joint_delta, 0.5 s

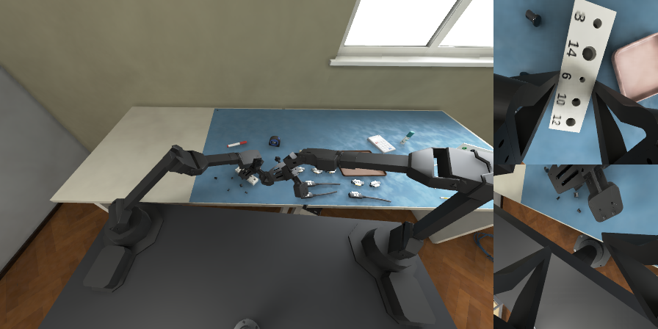R joints 60 8 108 13 37 -166, 268 -54 198, 11 47 -88, 63 -72 -30, 66. L joints 56 56 56 -16 72 -68, 412 47 28, 18 19 -96, 78 -63 2, 40. Camera -130 6 761, 64 5 -76, 8 -100 0

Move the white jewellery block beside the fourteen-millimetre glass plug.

L503518494499489509520
